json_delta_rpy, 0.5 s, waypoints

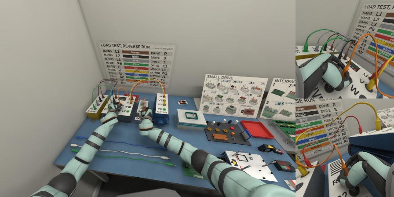R 619 -41 64, 78 45 -44, 54 -84 8, 1, tips 17 30 89, 16 49 91, 5 38 53. L 660 114 100, 69 -60 -41, -66 -75 0, 1, tips 16 -30 89, 16 -48 91, 5 -37 53. Base. Head -7 36. Camera 130 -10 603, 75 -10 -66, -12 -99 1

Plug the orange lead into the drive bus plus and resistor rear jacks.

{"right": {"position": {"x": -0.2, "y": -2.0, "z": -20.0}, "rotation": {"roll": 0.0, "pitch": 0.4, "yaw": 0.0}, "grip": 0.00, "thumb": {"thumb_x": 1.2, "thumb_y": 19.8, "thumb_z": -11.9}, "index": {"index_x": 4.0, "index_y": -20.9, "index_z": -14.9}, "middle": {"middle_x": 0.0, "middle_y": -0.9, "middle_z": -0.3}}, "left": {"position": {"x": 0.2, "y": 2.0, "z": -20.0}, "rotation": {"roll": 0.0, "pitch": 0.5, "yaw": 0.1}, "grip": 0.00, "thumb": {"thumb_x": 2.3, "thumb_y": -20.4, "thumb_z": -12.1}, "index": {"index_x": 5.0, "index_y": 21.1, "index_z": -16.9}, "middle": {"middle_x": 0.0, "middle_y": 0.0, "middle_z": 0.1}}, "base": {"forward": -0.4, "left": 0.1, "turn_left": 0.0}}
